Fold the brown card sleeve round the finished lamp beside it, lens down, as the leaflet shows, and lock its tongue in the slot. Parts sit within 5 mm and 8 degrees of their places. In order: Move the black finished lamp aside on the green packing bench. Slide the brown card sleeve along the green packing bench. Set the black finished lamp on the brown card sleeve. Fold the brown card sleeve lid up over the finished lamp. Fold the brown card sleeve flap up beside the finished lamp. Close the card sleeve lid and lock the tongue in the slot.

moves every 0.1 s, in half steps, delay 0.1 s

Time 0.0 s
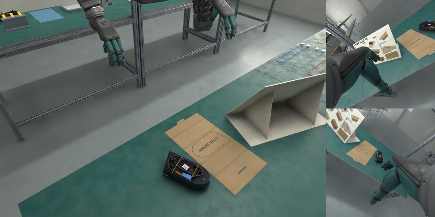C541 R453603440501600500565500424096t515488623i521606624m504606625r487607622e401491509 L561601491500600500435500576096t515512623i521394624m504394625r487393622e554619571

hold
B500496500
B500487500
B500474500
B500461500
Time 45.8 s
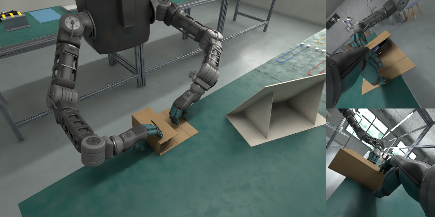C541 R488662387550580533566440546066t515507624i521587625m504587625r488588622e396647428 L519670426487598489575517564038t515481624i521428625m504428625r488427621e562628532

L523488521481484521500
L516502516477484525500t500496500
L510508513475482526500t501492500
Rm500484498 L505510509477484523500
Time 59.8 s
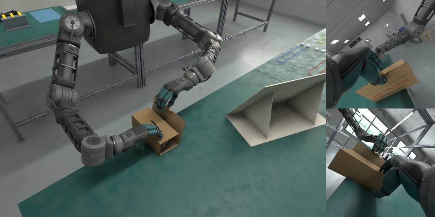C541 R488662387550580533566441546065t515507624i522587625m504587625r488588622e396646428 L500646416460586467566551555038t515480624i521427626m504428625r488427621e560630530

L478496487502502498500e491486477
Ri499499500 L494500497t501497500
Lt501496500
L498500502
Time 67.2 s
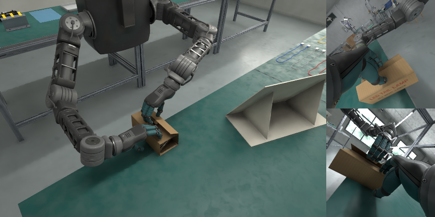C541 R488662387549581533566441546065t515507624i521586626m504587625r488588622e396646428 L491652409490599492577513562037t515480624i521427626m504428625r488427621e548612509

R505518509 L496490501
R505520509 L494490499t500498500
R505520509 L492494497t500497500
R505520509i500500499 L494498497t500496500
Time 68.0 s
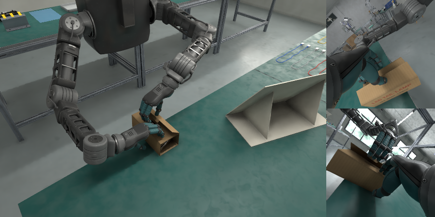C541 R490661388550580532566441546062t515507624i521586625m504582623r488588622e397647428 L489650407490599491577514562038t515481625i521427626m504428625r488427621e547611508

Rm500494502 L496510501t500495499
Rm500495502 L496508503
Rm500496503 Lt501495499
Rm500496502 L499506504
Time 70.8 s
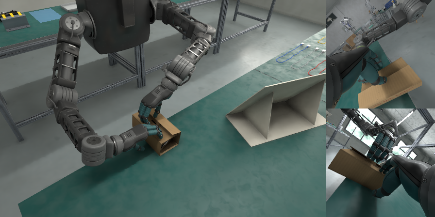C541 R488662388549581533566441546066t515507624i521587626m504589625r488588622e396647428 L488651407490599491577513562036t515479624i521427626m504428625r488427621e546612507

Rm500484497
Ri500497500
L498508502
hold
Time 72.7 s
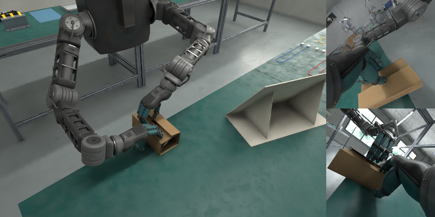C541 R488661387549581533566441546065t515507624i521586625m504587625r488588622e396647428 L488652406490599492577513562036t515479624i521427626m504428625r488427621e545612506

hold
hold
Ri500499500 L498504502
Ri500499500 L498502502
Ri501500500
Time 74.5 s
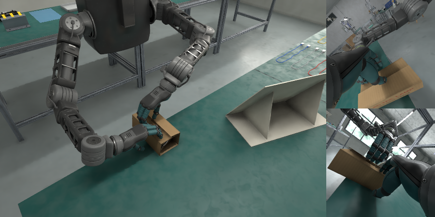C541 R488662387549581533566441546065t515507624i521587625m504587625r488588622e396647428 L487652406490599492577513562036t515479624i521427626m504428625r488427621e544612506

R492518499
L496502499
Ri501499500
L496502501
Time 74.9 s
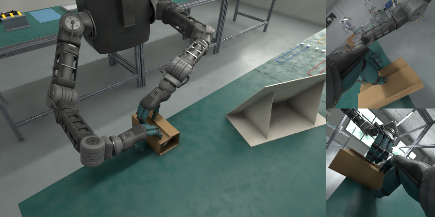C541 R488662387550580533566441546066t515507624i521587625m504587625r488588622e396646428 L487653405490599492577513562036t515479624i521427626m504428625r488427621e544611506

R494518503m501483497 Lt500501500
Lt500501500
Lt501500500
hold
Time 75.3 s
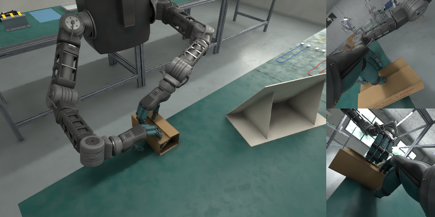C541 R488661387550580533566441546065t515507624i522587625m504587625r488588622e396646428 L487652405490599492577513562036t515479624i521427626m504428625r488427621e544612506

Ri499500500m500484498
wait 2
L496504501
hold
L494506501t499500500
Rm500484499 L496508501
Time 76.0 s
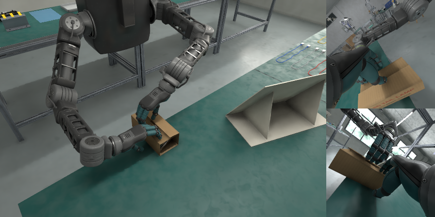C541 R487661387550580533566441546065t515507624i521586625m504587625r488588622e396646428 L486653405490599491577513562036t515479624i521427626m504428625r488427621e544612505

L496510503
L498510502
Rm501485499 L498510502
Ri501500501 Lt500500501
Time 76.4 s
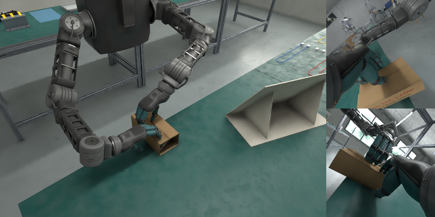C541 R487661387550580533566441546065t515507624i521587625m504587625r488588622e396646428 L486653405490599491577513562036t515479624i521427626m504428625r488427621e543612505

hold
R497518504
hold
hold
Ri500500499 L503492506t500502500i500498500m500498500r500498500
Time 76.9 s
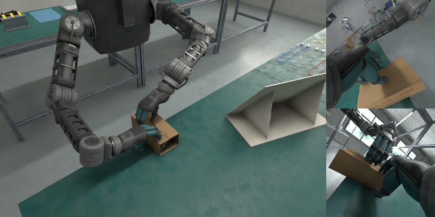C541 R487661387550581533566441546065t515507624i522587626m504587625r488588622e396646428 L486654405490599492577513562036t515478625i521427626m504428625r488427621e543612505

L505476509t500503500
Ri499500499 L505468507i500499500
L503478506
L501490504
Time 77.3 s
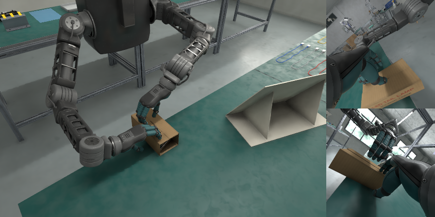C541 R487661387550580533566441546065t515507624i521587625m504587625r488588622e396646428 L487649405490599491577514562040t515481625i521426626m504426625r488425622e544611506

hold
hold
hold
R492496501t500498500i500502500m500487499r500502500 L507486521t500510500i500490500m500490500r500489500
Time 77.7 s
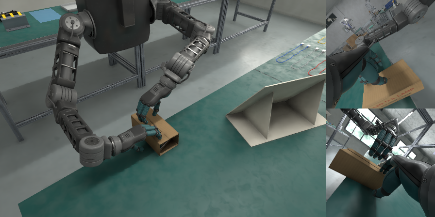C541 R487661387550581532566441546065t515507624i521587625m504587625r488588622e396646428 L487648406490599491577514562040t515481625i521426626m504426625r488425622e545610506

R485474496t500495501i500505501m500491500r500505500 L517472538t500514500i500485500m500485500r500485500
R470450488t500484500i500516500m500505501r500515500 L527458551
R455434480t500485499i500512500m499519502r500512500 L529452553t500507499e548474542
R430426475m500522500r500510500 L529450551
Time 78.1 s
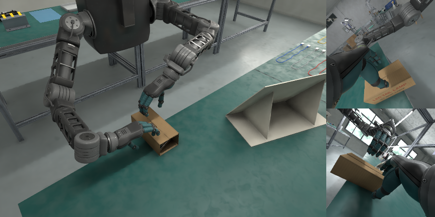C541 R483655385548582532568442546081t515496625i521599626m504584626r488598622e395644427 L491642413490599491577514562067t515494625i521412626m504412626r488411622e550608511

R416430477i500503499m500516498r500505500 L527458547
R425448484500498500500 L517472536
R450466489m500504499 L511482523
R477482493m500501500 L506490511
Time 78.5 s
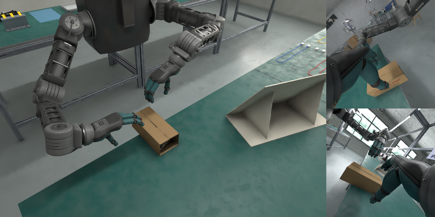C541 R468643381547582532568443546096t515490623i521604625m504604625r488605622e386640424 L495635422489599491577514562070t515496624i521411626m504411625r488411622e558604518

R492492497
R498500500500500500500e492496499 L500500502
hold
hold
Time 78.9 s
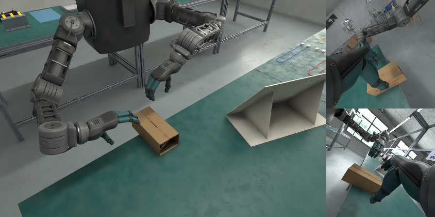C541 R467641381547582532568443546096t515490623i521604625m504604625r488605622e385638424 L496633423489599491577514562070t515496624i521411626m504411625r488411622e559604520

hold
hold
hold
L500502498
hold
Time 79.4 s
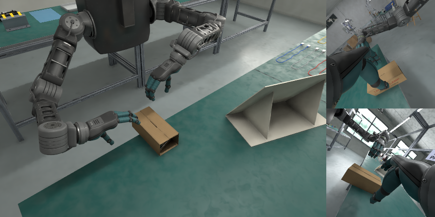C541 R467641381547582532568443546096t515490623i521604625m504604625r488605622e384638424 L496633423489599491577514562070t515496624i521411626m504411625r488411622e559604520

hold
L502500500
hold
hold
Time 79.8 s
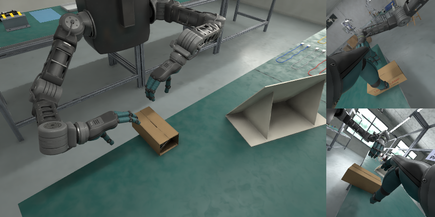C541 R467641381547582532568443546096t515490623i521604625m504604625r488605622e384638424 L496634422489599491577514562070t515496624i521411626m504411625r488411622e559604519

hold
hold
hold
hold
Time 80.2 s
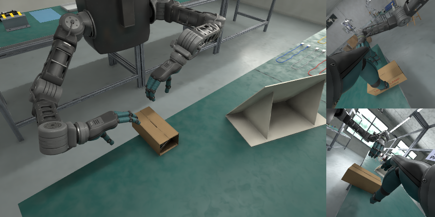C541 R467641381547582532568443546096t515490623i521604625m504604625r488605622e384638424 L496634422489599491577514562070t515496624i521411626m504411625r488411622e559604519

hold
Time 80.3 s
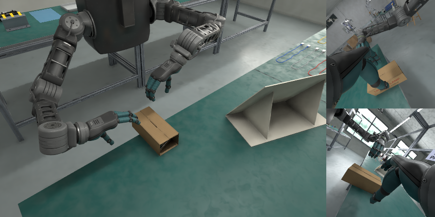C541 R467641381547582532568443546096t515490623i521604625m504604625r488605622e384638424 L496634422489599491577514562070t515496624i521411626m504411625r488411622e559604519

hold
hold
hold
hold
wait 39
done
